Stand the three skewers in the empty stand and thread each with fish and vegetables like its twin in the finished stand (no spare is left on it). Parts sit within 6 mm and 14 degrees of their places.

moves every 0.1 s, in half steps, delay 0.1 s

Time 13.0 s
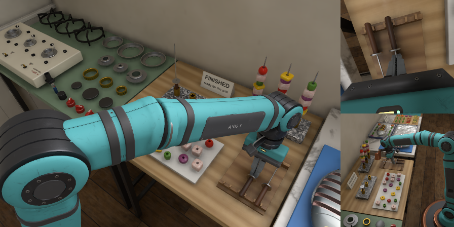C547 R556683351484597479421500561003

R496464502502500499500
R490440512507496496500
R477420543520488486500
R459416579535480476500
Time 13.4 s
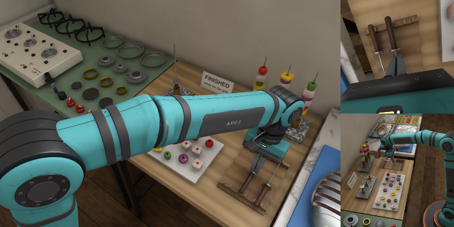C547 R556676353486597481420500560003

R441424610551472468500
R433436625561466465500
R428444634568464466500
R429444636570464470500
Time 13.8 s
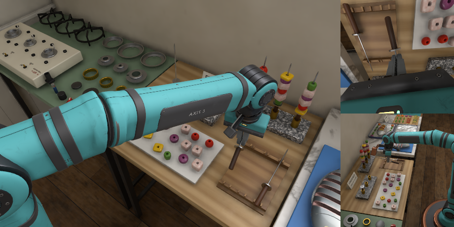C547 R546663372505599511410500544003

R427444637572464475500
R427444637574464479500
R427444637576462482500
R428444634576464487500
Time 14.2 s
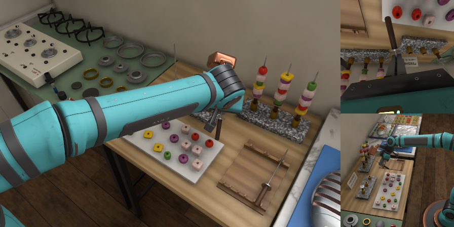C547 R533654397512583554403500523003

R430444633574464492500
R430448629573466495500
R432454623571466498500
R441470610564470502500
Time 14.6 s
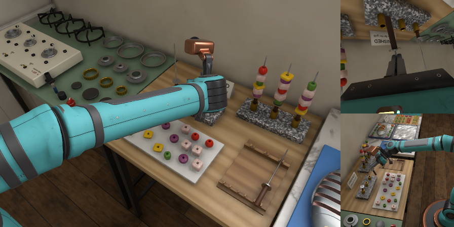C547 R520645420501551586400500501003

R459500579547478504500
R475526544529486504500
R487526515
R496514504
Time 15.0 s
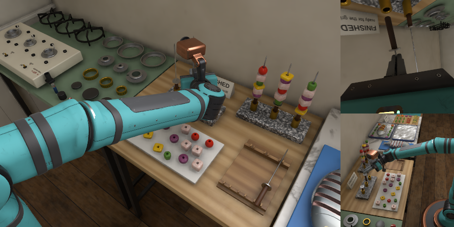C547 R514645433488527596401500488003

R497502499
hold
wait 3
R496498502
hold
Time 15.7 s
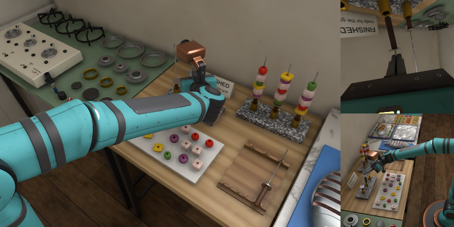C547 R513646434488526596401500487003

hold
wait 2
R499506498502500499500
R500516500
R500528500
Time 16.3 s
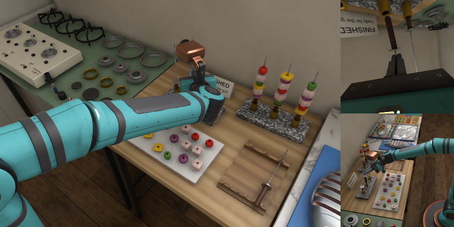C547 R513647434488526596401500487003

R500534500
R499538498
R499540498
R497528499
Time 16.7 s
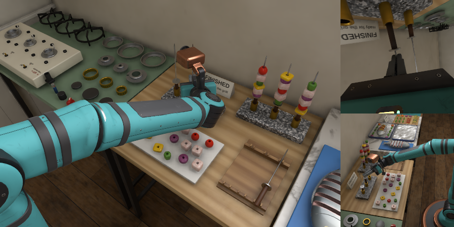C547 R513653434488525596401500487003

R497512499
hold
hold
hold
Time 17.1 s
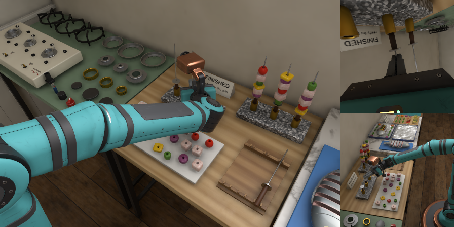C547 R513657434488526596401500487003

R499496498500500500523
hold
hold
R497498499
R498496496
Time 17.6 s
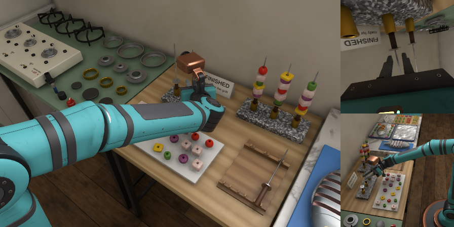C547 R513656434488526596401500487026

R501488475
R506478445497502499500
R523476408486508498500
R541482381470516497500
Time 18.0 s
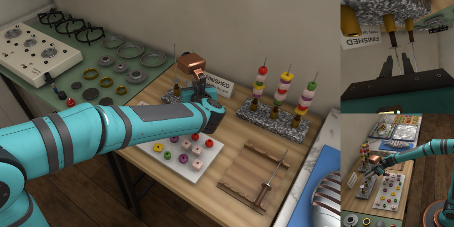C547 R514655430488526596401500487026

R561498371450524498500
R573510372435530499496
R582520374428536503500
R584520373426538504500
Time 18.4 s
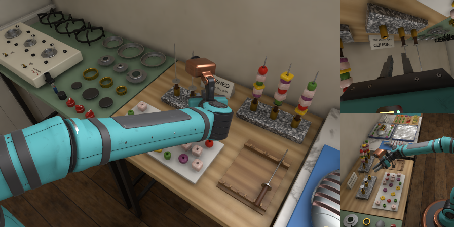C547 R523654409499550587400499500022

R585520370424538509500
R586520368424538513500
R588520367424538518500
R587522365424538522500
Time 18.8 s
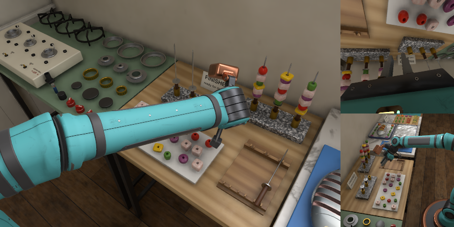C547 R538658386511583555403499522022

R587520365424538527500
R587520365427538532500
R581522372432538534500
R573526381439534535500
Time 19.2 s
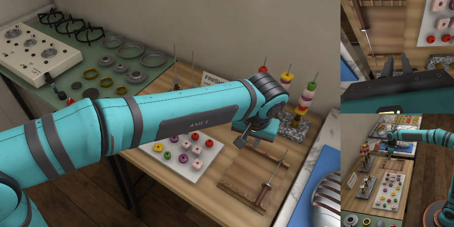C547 R554662362504599510411499545022

R552536411455526527500
R530544445470516517500
R513536476
R503520492
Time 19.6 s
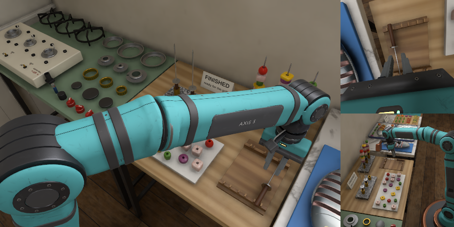C547 R565668345486597482420499560022

R499506498498500501500
hold
hold
hold
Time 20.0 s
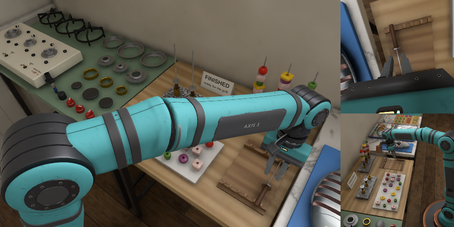C547 R566671344484597480421500561022

R498520501
R500542500
R500556500
R500550500500500500495
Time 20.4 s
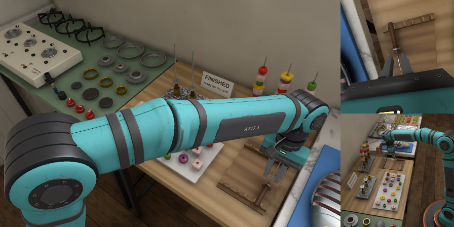C547 R566676344484597479421500561022

R497534499
R498518501500500500495
hold
R497498499500500500497
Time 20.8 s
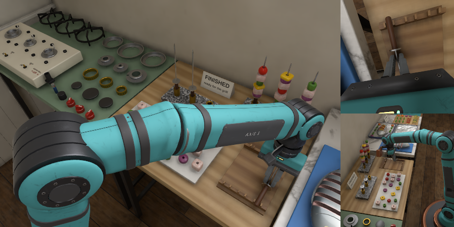C547 R566682344484597479421500561012

R497496499
R497496499502500499497
hold
R497498499500500500497
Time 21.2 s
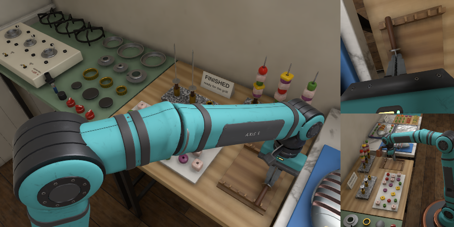C547 R566682344484597480421500561003

R497498499
hold
R498492501501500497504
R496470502
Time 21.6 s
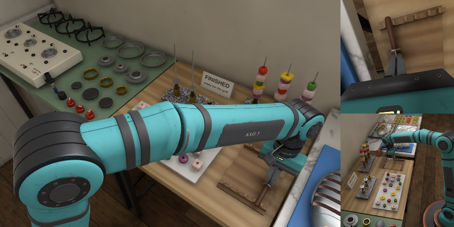C547 R566682344484597479421500561003

R494446505503496496500
R484424530515484490500
R470418560529470481500
R456426587543458474500
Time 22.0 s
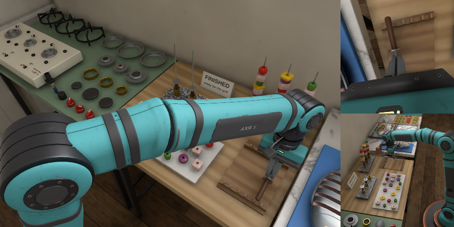C547 R565673347489598484417500556003

R448440602554452473500
R446450607560450477500
R444452611562448480500
R444452613564448486500
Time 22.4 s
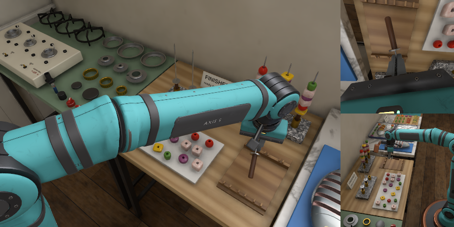C547 R556663365504599515404500530003

R443452614564448490500
R444452611567448496500
R442452612566448503500
R441452610566446507500
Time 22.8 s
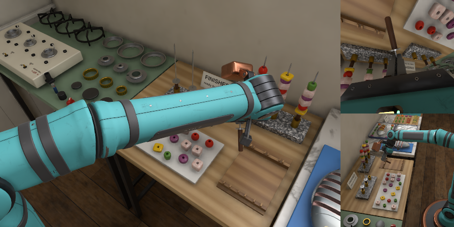C547 R546655385499585552400500497003

R442452612564446513500
R441452610565446519500
R443452609563448524500
R443458605559448529500
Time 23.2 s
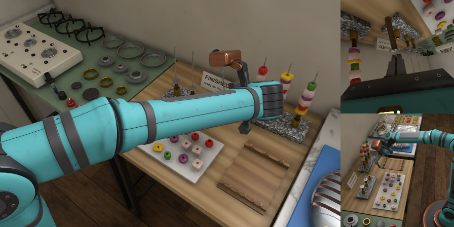C547 R535646405471558576407500465003

R447470596552452528500
R462500571538464523500
R476526541523478515500
R487528515
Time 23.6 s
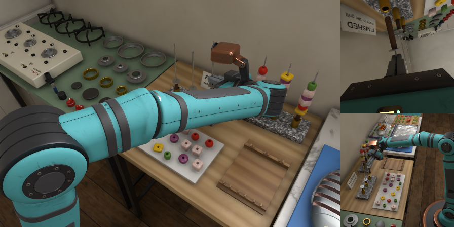C547 R527643421444529577419500441003

hold
hold
R498500501500500500500
R498500501
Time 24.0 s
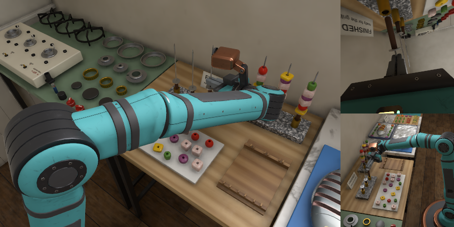C547 R527646422441526577421500439003

hold
R497500504
R496502506
R496508506
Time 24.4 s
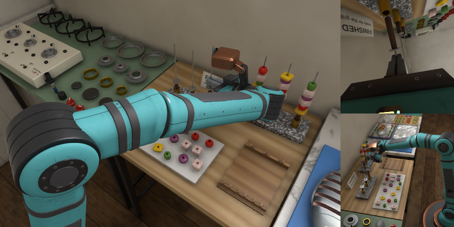C547 R527647422441526577421500439003

R495514503
R496522500
R497530499
R498546501
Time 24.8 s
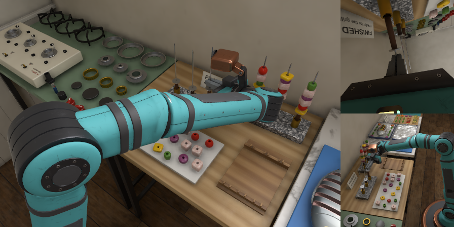C547 R526648423441525577421501439003

R498556501497500499504
R496546502
hold
R499500503500500500500
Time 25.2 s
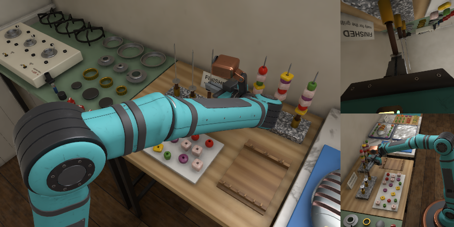C547 R526651422441521578420502440004

R498500501500500500500
R498500501
hold
hold
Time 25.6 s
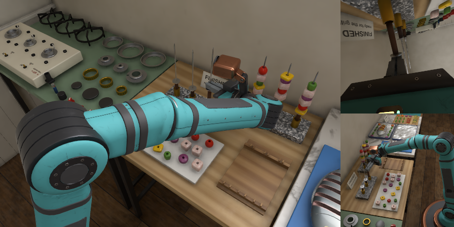C547 R527651423441520578420501439003

hold
R497498499
R497496499
R497494499
R497490499
R497486499498500501500
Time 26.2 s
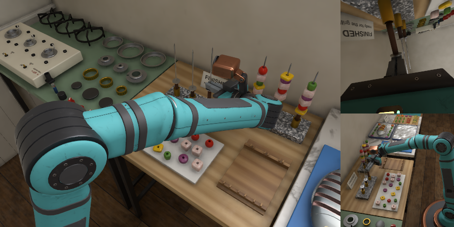C547 R527651423441520578420501439003

R498486496
R499488494
hold
hold
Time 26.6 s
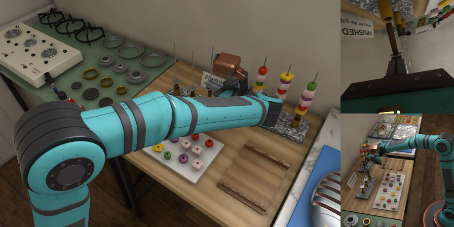C547 R527649422441521578420500439003

hold
R497508499
R497518499
R499528498
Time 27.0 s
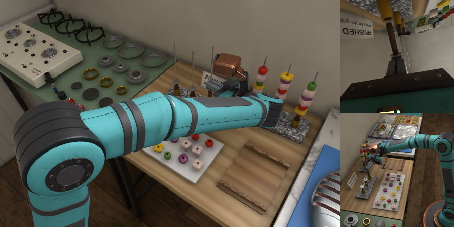C547 R527650422441521578420500439003

R499534498
R497538499
R497538499
R497526499
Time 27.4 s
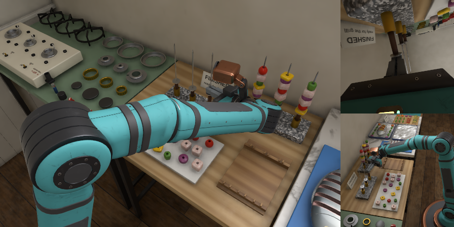C547 R527657422441520578420500440003

hold
hold
hold
hold
hold
